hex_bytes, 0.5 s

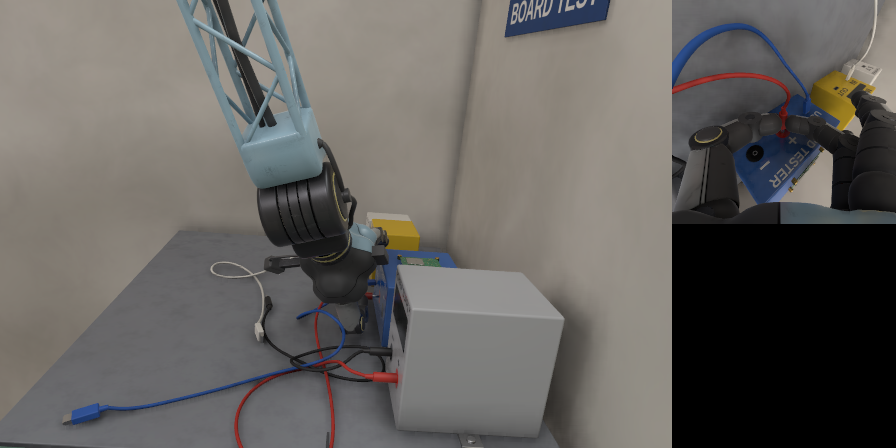R 64 330 727, 32 67 67, 0 -71 71, 3, tips 0 -15 159, 30 93 177, 0 11 161, -30 93 177. Camera 378, 2 29 96, 100 -7 0

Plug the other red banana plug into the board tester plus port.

7D07FD80E811837804FFF8008197E680081F7F08007D97DB8008127FF
